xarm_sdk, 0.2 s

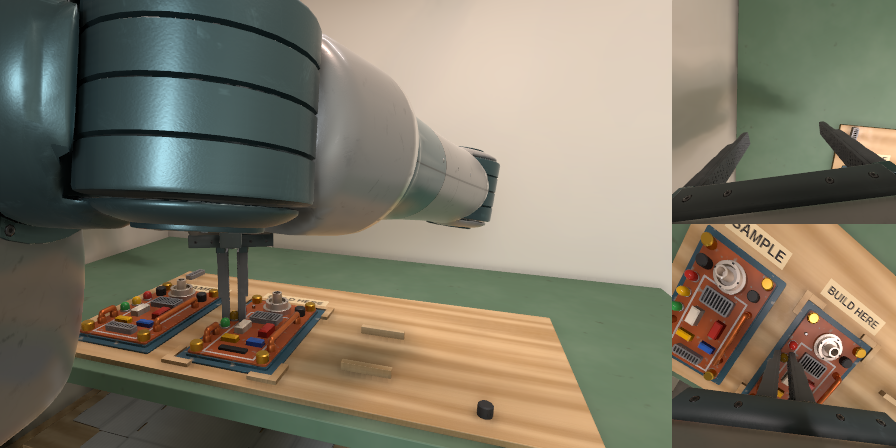R 522 -80 32, 0 0 -100, 31 -95 0, 14. L 804 276 112, 0 0 -100, 8 -100 0, 128. Base. Camera -135 -332 328, 97 13 -20, 14 -99 3
right.set_servo_cartesian([522.1, -79.5, 32.1, 179.9, -0.1, 17.9])
right.set_gripper_position(91)
left.set_servo_cartesian([804.3, 275.9, 111.9, -180.0, -0.1, 4.8])
left.set_gripper_position(850)
base.move(0.0, 0.0, 0.0)

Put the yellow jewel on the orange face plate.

right.set_servo_cartesian([522.1, -79.4, 30.2, 179.9, -0.1, 17.9])
right.set_gripper_position(0)
left.set_servo_cartesian([804.3, 275.9, 111.8, -180.0, -0.1, 4.8])
